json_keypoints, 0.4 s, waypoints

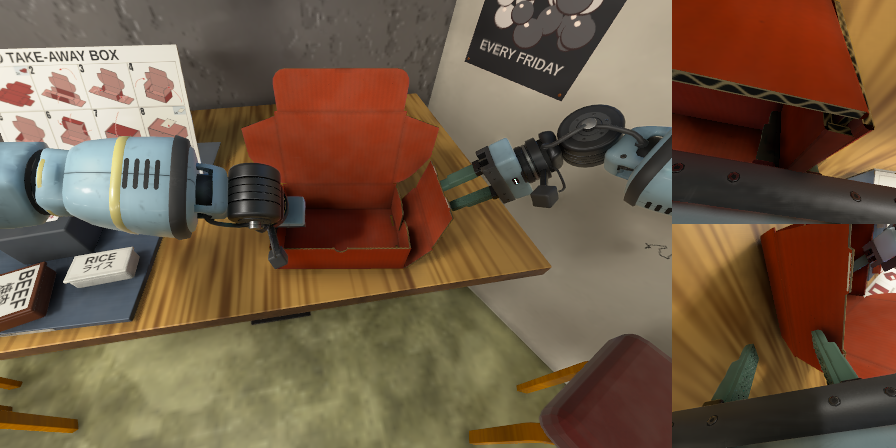R 597 -216 97, 12 73 -68, -6 69 73, 60. L 594 112 23, 51 1 -86, -1 100 1, 9. Base. Head 0 50. Camera 225 0 457, 64 0 -77, 0 -100 0
{"right": {"points": [582.3, -303.2, 178.6, 599.1, -243.3, 68.5, 594.1, -188.7, 126.2]}, "left": {"points": [533.3, 110.9, 126.6, 594.1, 126.5, 23.3, 594.3, 97.7, 23.1]}, "base": [0.0, 0.0, 0.000], "head": [0.000, 0.874]}

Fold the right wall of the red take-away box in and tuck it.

{"right": {"points": [578.1, -255.4, 174.4, 612.2, -201.2, 62.5, 592.8, -136.2, 127.6]}, "left": {"points": [531.3, 109.9, 118.6, 595.0, 121.0, 17.0, 595.1, 101.0, 16.9]}, "base": [-0.1, 0.1, 0.000]}
